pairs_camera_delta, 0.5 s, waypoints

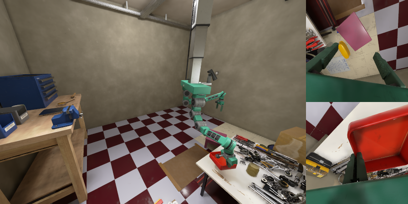R 625 533 841, 26 91 33, -13 -31 94, 4. L 1049 114 1623, 0 95 32, 3 -32 95, 104. Base. Camera 928, 0 -95 -32

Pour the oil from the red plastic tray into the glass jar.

R: position x=+98 y=-2 z=-48 rotation rx=-4.4 ry=-0.6 rz=+3.6 grip=-4 | L: position x=+0 y=+0 z=+0 | base forward=+0 left=+0 turn_left=+0.0
